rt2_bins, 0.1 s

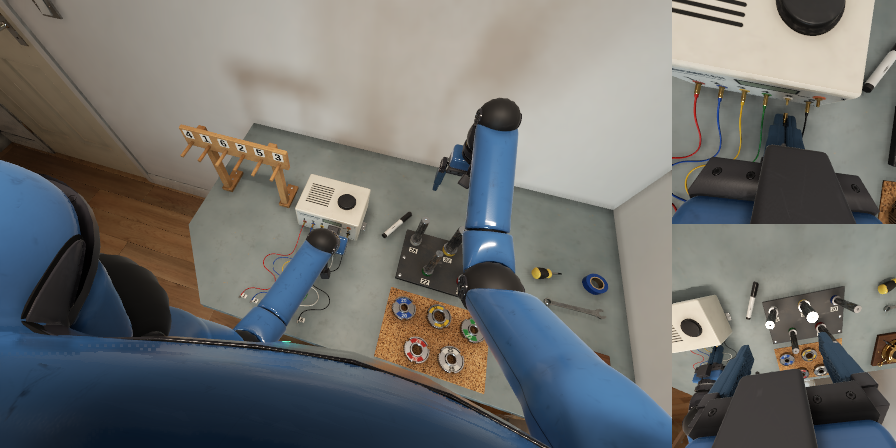R 625 -125 1102, 0 0 -100, 0 -100 0, 94. L 511 159 851, 48 0 -88, 0 -100 0, 6. Camera 92 21 1740, 47 15 -87, 31 -95 0

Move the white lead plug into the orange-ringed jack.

0 128 128 128 128 128 128 0 128 126 134 128 128 128 255
